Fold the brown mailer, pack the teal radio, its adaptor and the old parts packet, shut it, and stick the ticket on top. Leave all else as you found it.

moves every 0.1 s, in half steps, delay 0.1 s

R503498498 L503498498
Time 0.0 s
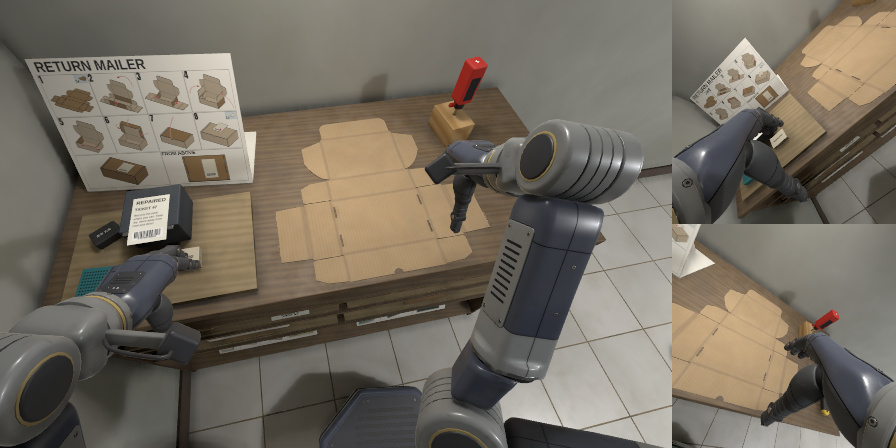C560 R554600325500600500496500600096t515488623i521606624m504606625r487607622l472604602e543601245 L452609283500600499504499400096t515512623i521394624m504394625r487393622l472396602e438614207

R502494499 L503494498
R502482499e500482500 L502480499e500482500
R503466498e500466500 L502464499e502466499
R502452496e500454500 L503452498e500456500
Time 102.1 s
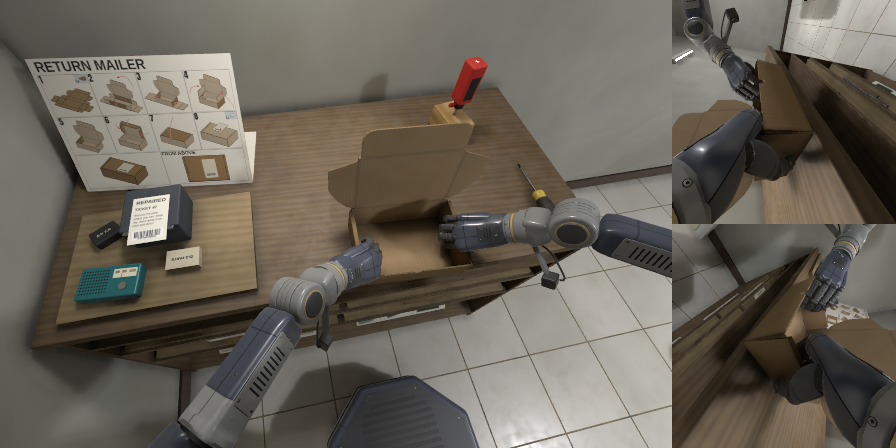C560 R577654333492587549402502481011t515534624i521560626m504559626r487558622l472560609e672592277 L521655320499576565401509488014t515467624i522438626m504438625r488438622l473436609e453605222

R507496500496500528500t500505500r501500500l500495500
R507496500494502536500r501500499l500497500 Lt500499500i499502499
R508496501493502538500t501513495i499493498m500496499r501496499l501499500 Lt500502500m500501500
R508496501494502536500t503527488i499486495m500493497r500496498
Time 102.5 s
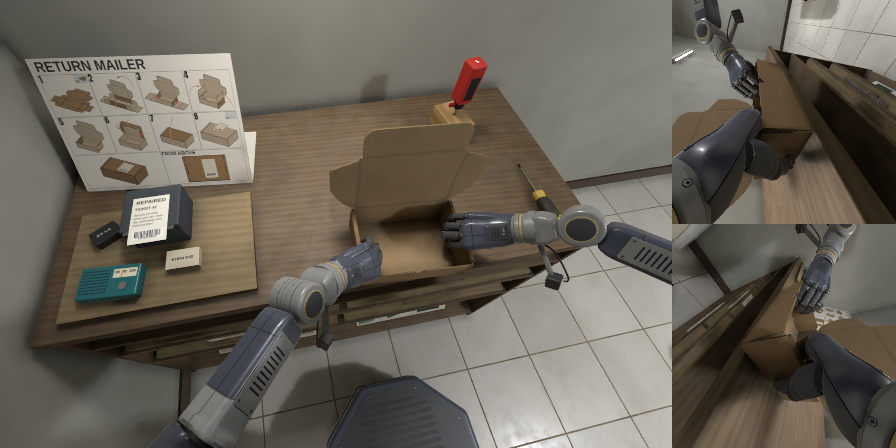C560 R577654332477586546403484482011t515535625i522562626m504560625r488558622l472558610e673600268 L521655320499576565401509488013t515466624i521439625m504438625r488438622l473436609e453605222

R507494502496502535500t505536482i499483493m500491497r500494498e477560448 L499500498
R504494502498502524500i499488495r500493497l500493498 Lm500501500
R501494502498502511500l500490497 Li500501500
Rr501492497 Lr499501500
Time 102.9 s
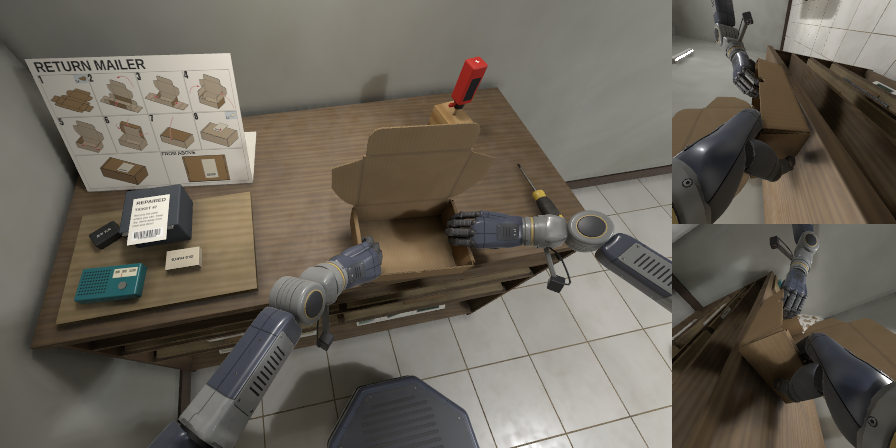C560 R578653333459580544409463482005t514536624i521555624m504557625r487559623l473564611e669612258 L521655320499576565401509488015t515468624i521439625m504438625r488437622l473436609e453605223

Rl499490498
Rm501493496l499491498
hold
R500498500501504504500 Li501500500
R499500498506504495500 Lr501501499
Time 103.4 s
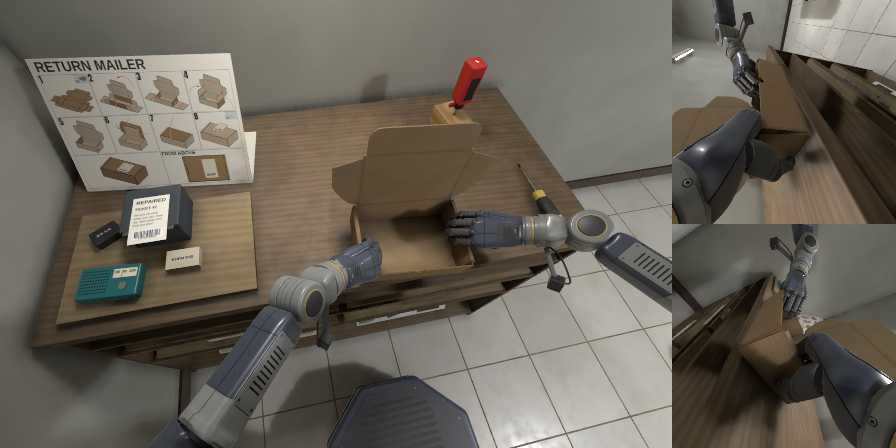C560 R578653333459580543409463482005t513536624i520555624m504557624r487559623l473564611e669612258 L521655320499576564401509488014t515468624i521439625m504438626r487437622l473436609e453605223

R498504497515502487500
R498506497519500481500
R496508495520500480500e514474519 Lr500501500
R496510495520500480500
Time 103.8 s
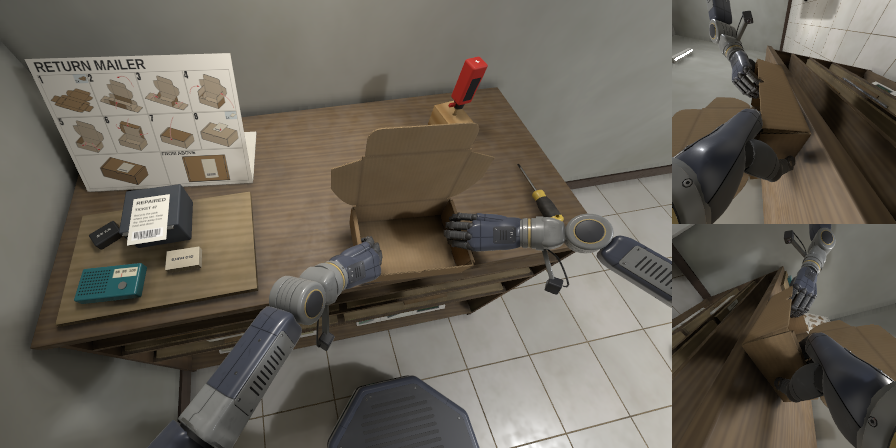C560 R578654333469579552405478478004t514538624i520556624m504557624r487558623l471561610e673606261 L521655320499577564401509488015t515468624i522439625m504438626r488438621l473436609e453605223

R495512494519500481500t505532484i500486494m500491496r501492497l502494498 Li499500500
R498518494512500489500
R498528494
R499534496 Lm500502499
